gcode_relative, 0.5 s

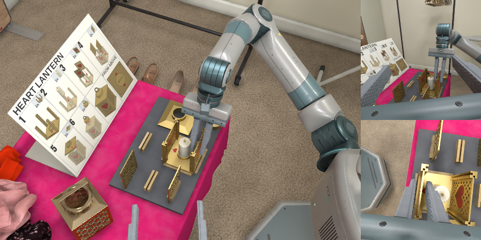R 494 -191 103, 14 34 -93, 92 -40 0, 20. L 576 84 316, 1 -100 -7, -99 -2 10, 128. Base. Camera 556 413 1150, -1 -56 -83, -100 1 1

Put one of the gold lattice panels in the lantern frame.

T1 G91 G1 X26.2 Y7.2 Z60.3 A0.1 B0.1 C0.0 S23.6
